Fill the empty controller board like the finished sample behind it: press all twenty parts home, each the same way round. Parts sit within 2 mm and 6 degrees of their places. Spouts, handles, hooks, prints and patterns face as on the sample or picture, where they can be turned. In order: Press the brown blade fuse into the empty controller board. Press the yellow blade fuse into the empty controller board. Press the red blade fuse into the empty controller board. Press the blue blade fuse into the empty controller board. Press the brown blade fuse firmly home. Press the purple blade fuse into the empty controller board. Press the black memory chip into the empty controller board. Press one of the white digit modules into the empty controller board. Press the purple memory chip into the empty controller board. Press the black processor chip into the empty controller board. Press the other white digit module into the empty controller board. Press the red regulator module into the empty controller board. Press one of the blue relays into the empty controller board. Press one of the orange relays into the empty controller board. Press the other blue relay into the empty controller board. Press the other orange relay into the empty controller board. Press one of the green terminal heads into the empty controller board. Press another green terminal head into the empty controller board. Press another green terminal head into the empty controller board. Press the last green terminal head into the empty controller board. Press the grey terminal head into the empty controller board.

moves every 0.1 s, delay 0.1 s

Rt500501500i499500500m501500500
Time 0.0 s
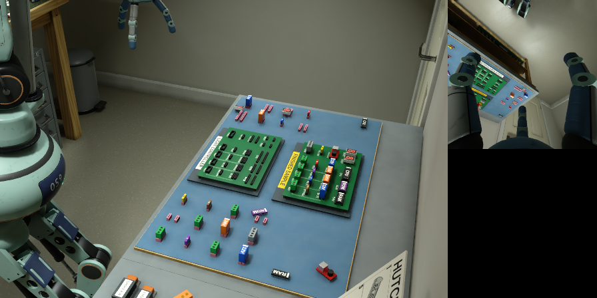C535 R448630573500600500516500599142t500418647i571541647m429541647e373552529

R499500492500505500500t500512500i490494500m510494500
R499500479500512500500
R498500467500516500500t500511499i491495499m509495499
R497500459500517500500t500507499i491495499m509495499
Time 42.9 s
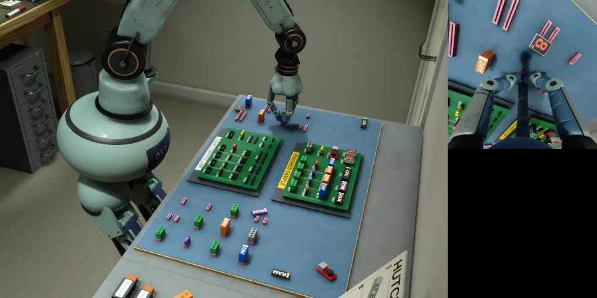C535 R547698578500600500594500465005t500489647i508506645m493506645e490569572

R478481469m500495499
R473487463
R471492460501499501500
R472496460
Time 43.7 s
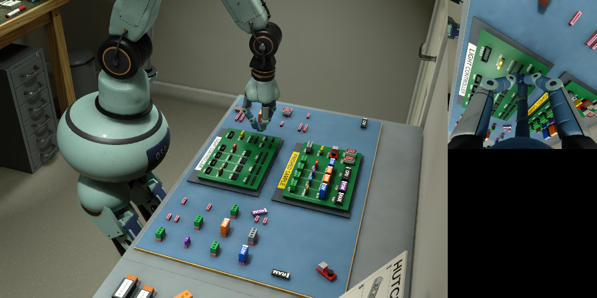C535 R526689548499600501594501466005t500488647i508506645m492505646e471560562

R471501460
R472501459500500501500
R472502460
R474504463
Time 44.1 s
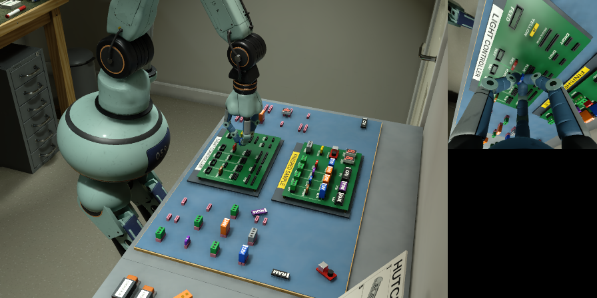C535 R513689530499600502594502466005t500488647i508506645m492505645e467559558

R482508474499500501500
R491511486
R497508494
hold
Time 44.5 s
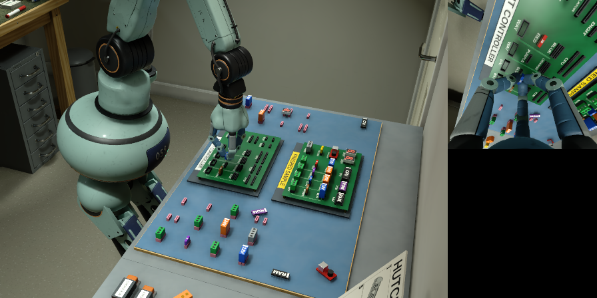C535 R505692518498600502594503466005t500488647i508506645m492505645e467560553

hold
hold
R499501500
R499503500
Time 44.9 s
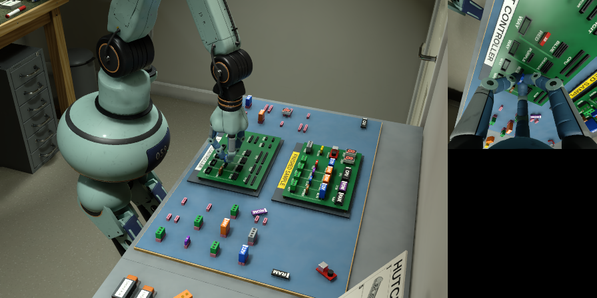C535 R505693518498600501594503466005t500488647i508506645m492505645e467560552

R499504500
R500505500
R500504500
hold
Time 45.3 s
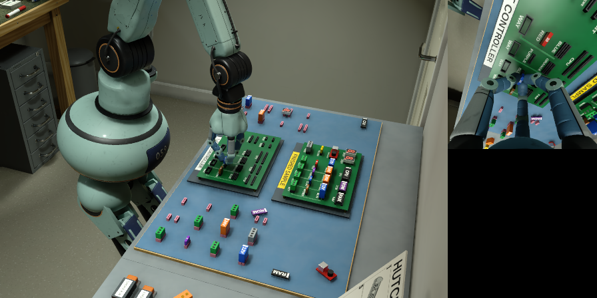C535 R504694518498600501594503466004t500488647i508505645m492505645e468561552

hold
R500503500t500517491i490489493m510489493
R500505500t500528481i476481479m524481479
R500507500t500538469i465476461m535476461
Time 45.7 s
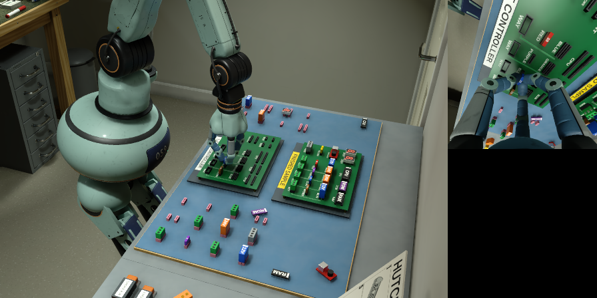C535 R504695518498600501594503466002t500489647i507505645m493505645e468561551

R500510501t500538468
R500512501t500537469i468476462m533476462
R500514500t500535472i466478460m535478459
R500513500t500534473i466478461m535478460
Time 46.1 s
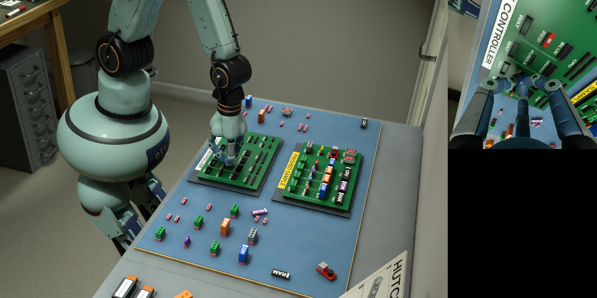C535 R504696518498600501594503466000t500491645i505505643m495505644e470561551

hold
hold
R501503500t500519489i480487484m521487484
R501498500t500500501i499500500m501500500
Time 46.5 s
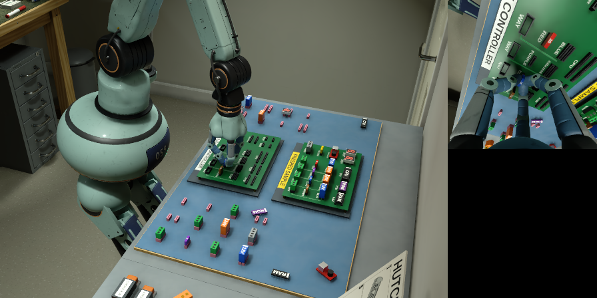C535 R504697518498600501594502466000t500491645i505505643m495505644e470562550

R501497500t500498500i502500500m498501500
Rt500496499i503501499m497501499
Rt500494499i506503500m494503500
Rt500492499i508503501m492503501
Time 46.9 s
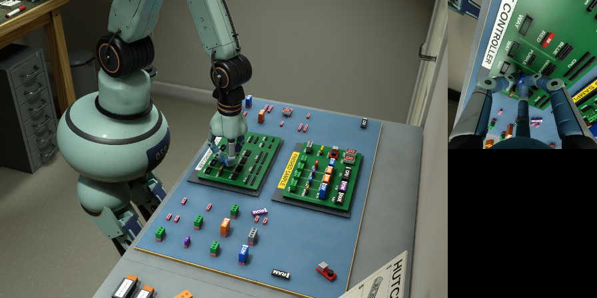C535 R504696518497600501594503466007t500487646i508507644m492507644e469561551

Rt500494501i508503502m492503502
R500499500t500497501i506501502
R500494500m497501501
R500490500m498500501
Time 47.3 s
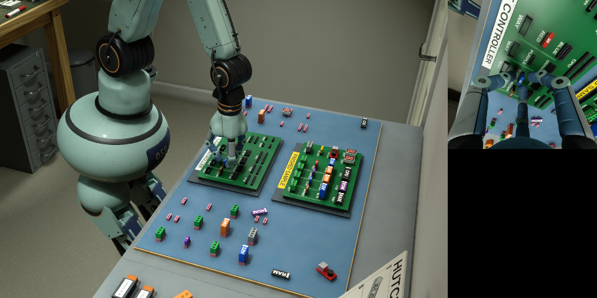C535 R504696518497600501594503466022t500480646i516510646m485510646e469561551

R499492500
hold
hold
hold
